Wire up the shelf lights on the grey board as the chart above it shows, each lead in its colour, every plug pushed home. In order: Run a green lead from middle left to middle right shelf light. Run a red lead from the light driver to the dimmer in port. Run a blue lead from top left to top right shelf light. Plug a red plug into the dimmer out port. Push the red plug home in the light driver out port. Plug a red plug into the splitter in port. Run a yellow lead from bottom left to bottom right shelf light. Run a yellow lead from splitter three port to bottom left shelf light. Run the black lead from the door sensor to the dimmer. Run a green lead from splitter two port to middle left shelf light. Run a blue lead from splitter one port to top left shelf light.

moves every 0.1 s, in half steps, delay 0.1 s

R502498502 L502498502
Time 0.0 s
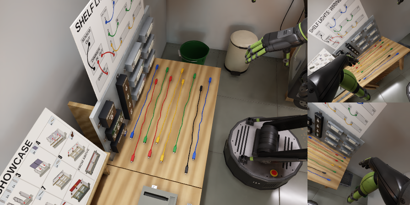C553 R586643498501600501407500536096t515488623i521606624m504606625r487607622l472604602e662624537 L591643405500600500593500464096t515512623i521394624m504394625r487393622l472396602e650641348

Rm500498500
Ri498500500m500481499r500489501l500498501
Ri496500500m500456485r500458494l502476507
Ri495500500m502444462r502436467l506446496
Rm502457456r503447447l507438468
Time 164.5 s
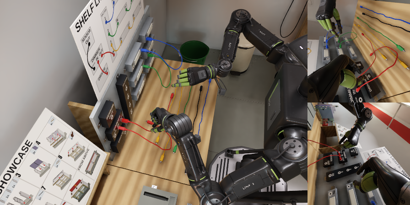C553 R521707428413547514457443430010t515529624i515565626m506544574r490540566l479539560e594680509 L496714378438578504483491402001t516465623i516440624m506457574r490460566l479461559e550726309

R510568437522504475500 L521538408527494498500
R499570445524500474500 L514542413524492502500
R488570460523498473500 L504544424522488503500t500501500e587550453
R478568470519498473500 L499544433517486505500e577548474
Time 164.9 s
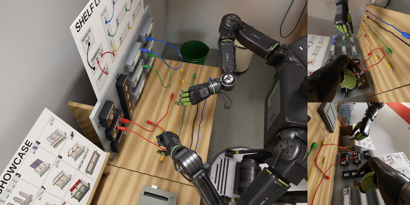C553 R522723416423559526447465422010t515529624i515565626m506544574r490540566l479539560e580678495 L500722358437576516488511401007t515469625i515437625m506457575r490460566l478461560e570738293

R471566477519498471500 L493546440515484505500e571544485
R467562480519496473500 L493544442514484504500e564540494
R453556488516494478500 L495534453510486504500
R439550498513494484500 L497524467506490503500
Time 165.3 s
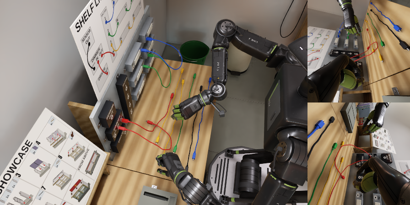C553 R515738411436569534444489418010t515529624i515565626m506544574r490540566l479539560e574678484 L498732345432572517499522403007t515469625i515437625m506457575r490460566l478461560e584747292

R425544512508494489500e484510473 L498512486
R415538523505494495500e487516480 L500502498500498500500
R421536526504494499500e487522480
R434538522504494501500e487526480
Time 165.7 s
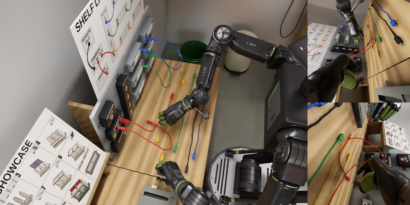C553 R498748414440571537447499415010t515529624i515565626m506544574r490540566l479539560e570681478 L498735341431571516502524403007t515469625i515437625m506457575r490460566l478461560e586748292

R457532513 L504496501
R478524509500498500500
R493510505
hold
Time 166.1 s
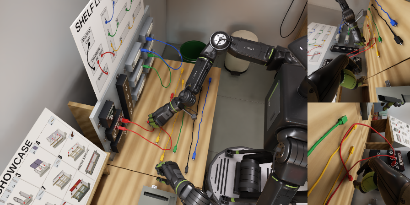C553 R490755416439571536449501414010t515529624i515565626m506544574r490540566l479539560e569685476 L498735341431571516502524403007t515469625i515437625m506457575r490460566l478461560e586748292

hold
hold
R500504502500498500500
R497510506500496500500e499518504
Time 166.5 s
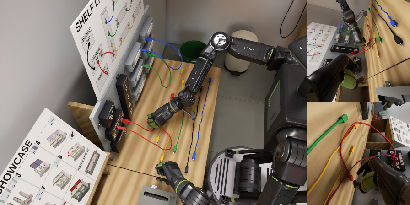C553 R489756416439571536450500414010t515529624i515565626m506544574r490540566l479539560e569685476 L498735341431571516502524403007t515469625i515437625m506457575r490460566l478461560e586748292

R497514508502496498500e501522506
R497516508502496498500e500520502
R499518504
R500514502
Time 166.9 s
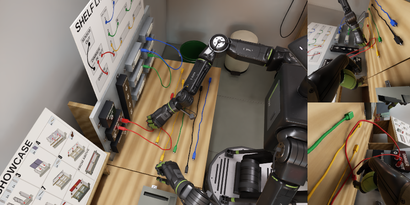C553 R488759417439571535452502412010t515529624i515565626m506544574r490540566l479539560e569689477 L498735341431571516502524403007t515469625i515437625m506457575r490460566l478461560e586748292

R502512500
R504508501
R502502502
hold
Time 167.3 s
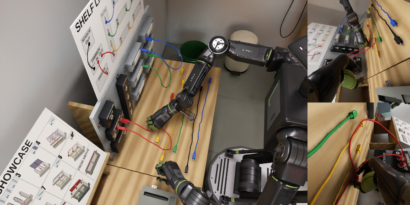C553 R488761417439571535452502412010t515529624i515565626m506544574r490540566l479539560e569692477 L498735341431571516502524403007t515469625i515437625m506457575r490460566l478461560e586748292

hold
Rt500505500i501495500
hold
Ri501494500
Rt500504500i501492499
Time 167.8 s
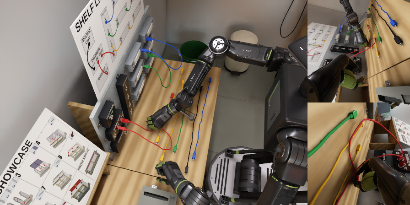C553 R488761417439571535452502412005t515533624i515563626m506544574r490540566l479539560e569692477 L498735341431571516502524403007t515469625i515437625m506457575r490460566l478461560e586748292

R504502503t500504500i501492499
Rt500504500i501492499
Rt500506498i501491497m500500499r500500499
Rt502518493i504479492m500500497r500500497l500500498
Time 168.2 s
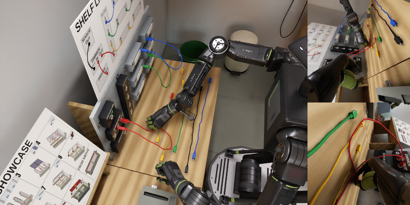C553 R488761417439571535452502412002t515535625i515560627m506544574r490540566l479539560e569692477 L498735341431571516502524403007t515469625i515437625m506457575r490460566l478461560e586748292

Rt503529486i506470484
Rt503531485i506468483m500500497r500500497l501500497
Ri506467483m500500497r500500497
Rt504530486m500500497l501501497
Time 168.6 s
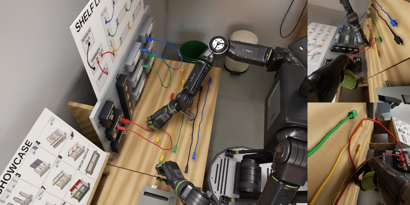C553 R488761417439571535452502412000t515537624i516558626m507544571r491540563l479539557e569692477 L498735341431571516502524403007t515469625i515437625m506457575r490460566l478461560e586748292

Rm500500497r500500497
Rm500500497r500500497l500500498
Rm500500497l500500498
R504500503m500500497r499501497l500500498
R504492503
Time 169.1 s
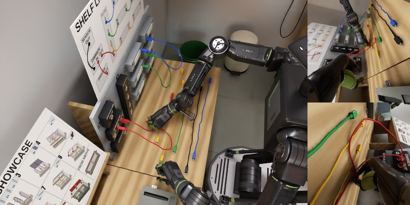C553 R488761417439571535452502412000t515537624i516558626m507544566r491540559l479540553e569692477 L498735341431571516502524403007t515469625i515437625m506457575r490460566l478461560e586748292

R504482503m500500497l500501498
R512468498498500502500t503523490i505474488r500501498
R526460492494498501500t502515495i503482493m500500497
R547466483491498503500t502513495i503483494m500501498r500501499l500501499
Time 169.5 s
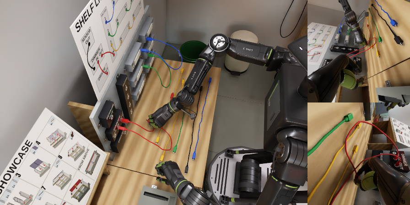C553 R490757416439571534452500412000t515537624i516558626m507544564r490541557l479541551e570690478 L498735341431571516502524403007t515469625i515437625m506457575r490460566l478461560e586748292

R565474476487498504500m500501499r500502499
R577482472485496506500t502516494i503482493e518518537
R582486469483496505500t502520493i503479492e517524533
R578488466483496505500t502523491i504476490e516530527 L502498502502500500500
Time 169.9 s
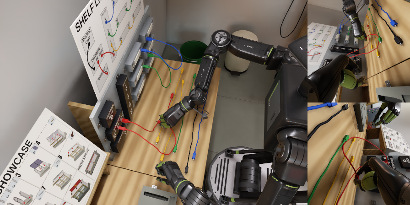C553 R504752411435572525455490411001t516535624i516558626m507545562r490543555l478542551e573690486 L498735341431571516502524403007t515469625i515437625m506457575r490460566l478461560e586748292

R566488466483496507500t503526489i505474487e511534518 L500498502502502500500
R534488463482496513500t504529487i506471485 L492500501504508501500
R498492459481496515500t504531485i506468483 L484504501508512501500
R459494455479496517500t504532485 L479506505512514502500
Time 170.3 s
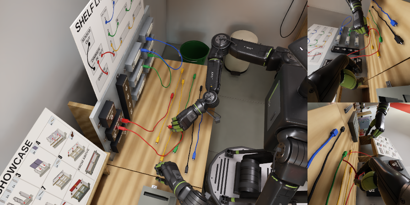C553 R514749401429569511459472413000t515536624i516557626m507545562r490543555l478542551e575701489 L496735342432570522497528404007t515469625i515437625m506457575r490460566l478461560e584748293

R433492453477494517500t504529487i505472486 L477504506514516502500
R424490457478492513500t504525489i505475488 L476500508512512500500
R422488467478490511500t504529487i505472486e492536464 L476498510508506499500
R424490484481490507500t504532485i506469484 L468496513504500499500
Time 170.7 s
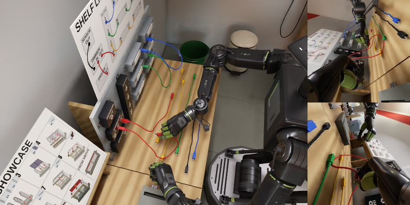C553 R497747390422563496467454417000t516536624i516557626m507545562r490543555l478542551e573712481 L490736344434567534489536407007t515469625i515437625m506457575r490460566l478461560e579748297

R427494498483488505500 L455494515498494500500
R431498511485488504500 L448494518494490499500
R438498520489490504500 L448492520492488499500
R455498517493492505500i507467483 L459494516494490499500
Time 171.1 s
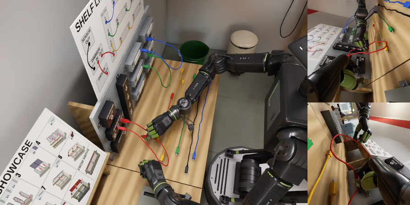C553 R481747390422560483475445421000t515536624i516557626m507545562r490543555l478542551e573718476 L479736347433569528495533406007t515469625i515437625m506457575r490460566l478461560e570744300

R472498512495494503500 L476494508496494499500
Rt503529487i506470485 L491496505
R500496502t502521492i504477490 L500496502
Rt501515495i503483494
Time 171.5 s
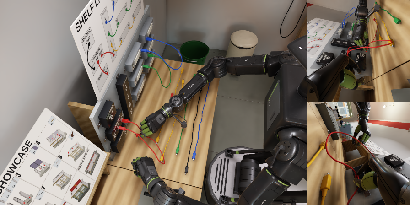C553 R477747391421558479478443421001t515536624i516557626m507545562r490543555l478542551e573721474 L475736348433570525498532405007t515469625i515437625m506457575r490460566l478461560e567743302

hold
hold
Rt502516495
hold
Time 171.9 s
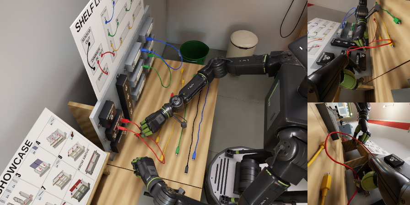C553 R477747391421558479478443421001t515535624i516557626m507545562r490543555l478542551e573721474 L475736348433570525498532405007t515469625i515437625m506457575r490460566l478461560e567743302

hold
hold
R499498504
R493496505
R489496504500498500500
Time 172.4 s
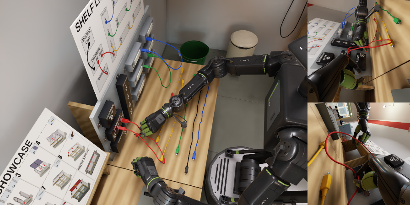C553 R477747392421558480478443421001t515535625i516557626m507545562r490543555l478542551e573721474 L475736348433570525498532405007t515469625i515437625m506457575r490460566l478461560e568743302

R485494504
R483494505500498502500
R483494505500496502500
R483494507
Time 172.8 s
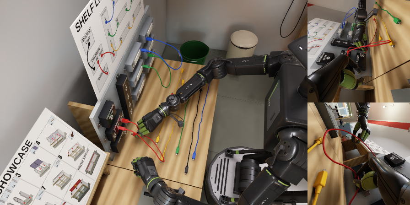C553 R473746392421558478480442421001t515535625i516557626m507545562r490543555l478542551e572721471 L475736348433570525498532405007t515469625i515437625m506457575r490460566l478461560e568743302

R483494507
R487496504500498502500
R489496504
R491496505
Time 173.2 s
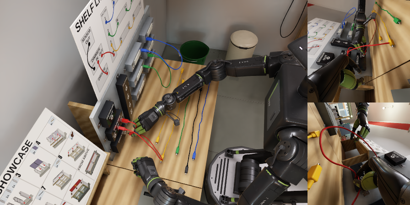C553 R469746393421557477482442420001t515535625i516557626m507545562r490543555l478542551e571721468 L475736348433570525498532405007t515469625i515437625m506457575r490460566l478461560e568743302

R495496503
R497496504
R497496506502498500500
R495498505502498502500
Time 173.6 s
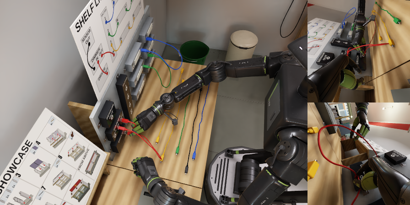C553 R467746394421557476482442420001t515535625i516557626m507545562r490543555l478542551e571720466 L475736348433570525498532405007t515469625i515437625m506457575r490460566l478461560e568743302

R495498507500498502500
R494498509500498502500t502520493i503480492
R494498509502498502500t502524491i504477490
R494500509502498502500t502527490i505474488
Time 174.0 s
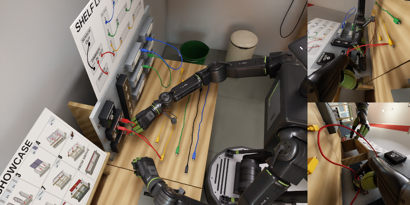C553 R466745394421556475485443419001t515535625i516557626m507545562r490543555l478542551e571721465 L475735348433570525498532405007t515469625i515437625m506457575r490460566l478461560e567743302

R492498509t503529488i506471486
Rt503532485i506468483
Rt504533484i507466482
hold
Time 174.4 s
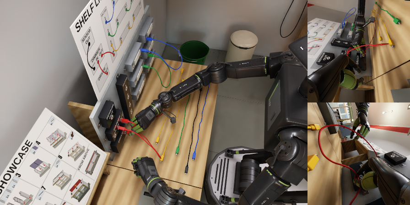C553 R466745394421556474487443419000t516536625i516557626m507545562r490543555l478542551e570721465 L475735348433570525498532405007t515469625i515437625m506457575r490460566l478461560e567743302

hold
R495500507500500502500
R493500507501496504500
R491500509501496504500
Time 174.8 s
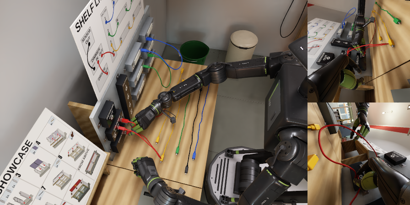C553 R466746394421555473488443419000t516536624i516557626m507545562r490543555l478542551e570721464 L475735348433570525498532405007t515469625i515437625m506457575r490460566l478461560e567743302

R488500510
R488500512502500502500
R486500514
R484500514
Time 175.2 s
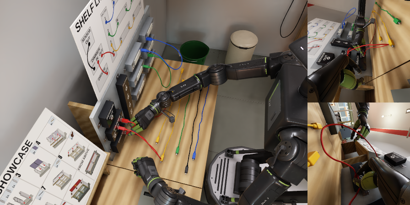C553 R465745394421553471492443418000t518536624i516557626m507545562r490543555l478542551e570721462 L475735348433570525498532405007t515469625i515437625m506457575r490460566l478461560e567743302

R483500516500504500500
hold
R492500515
hold
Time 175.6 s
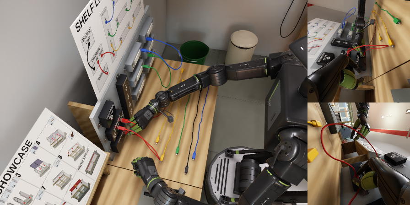C553 R464745394421553470492443418000t519537624i516558626m507545562r490543555l478542551e570721461 L475735348433570525498532405007t515469625i515437625m506457575r490460566l478461560e567743302

hold
R494500509
R499500506
R504498501
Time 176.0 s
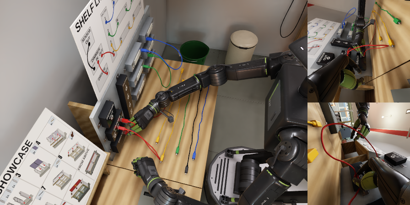C553 R464745394421553471492443418000t519537624i516558626m507545562r490543555l478542551e570721461 L475735348433570525498532405007t515469625i515437625m506457575r490460566l478461560e567743302

R506498499t501532485i507466482
R506498499t500523490i505475488m500500502r500499502l500499501
Rt498504497i501494496m500498507r500499504l501498505
Rt497491500i499508499m500499507r500498508l500499506
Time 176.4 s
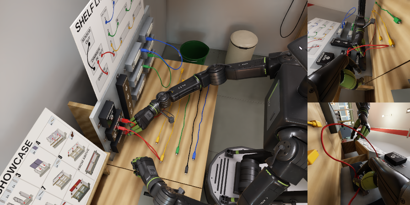C553 R465746394420553472491443418000t517536624i516558626m507545564r490542557l478541552e570721462 L475736348433570525498532405007t515469625i515437625m506457575r490460566l478461560e567743302

Rt497489500i499510499m499499509r500499505l501498507
Rt498489501i499511500
Rt499494500i499506500m500499504r500500502
Rt500499500i500501500m500500502l500500501
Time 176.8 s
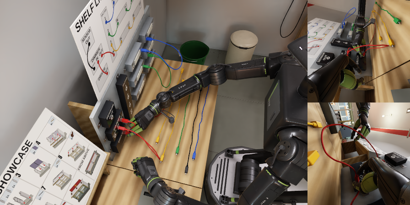C553 R465746394420553472491443418016t515525624i515569625m506543573r490541563l479539559e570721463 L475735348433570525498532405007t515469625i515437625m506457575r490460566l478461560e568743302

R504496501r500500502
R510492502r500500502
R518488503r499500503
R530480505r499499503
